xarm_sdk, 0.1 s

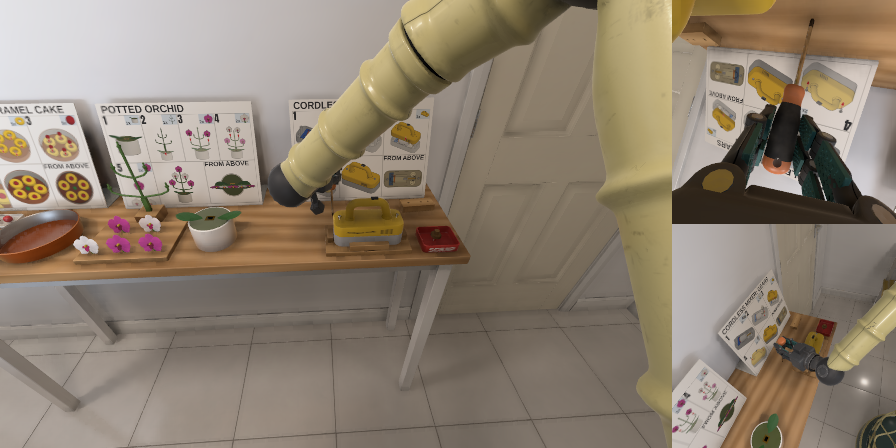R 810 136 162, 93 -16 -33, 17 99 1, 32. Camera 135 14 515, 78 12 -61, 16 -99 0
arm.set_servo_cartesian([810.5, 136.0, 162.0, 177.9, 70.5, 168.1])
arm.set_gripper_position(243)

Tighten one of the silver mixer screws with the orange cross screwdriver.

arm.set_servo_cartesian([812.8, 135.2, 160.8, 178.6, 61.0, 169.3])
arm.set_gripper_position(230)
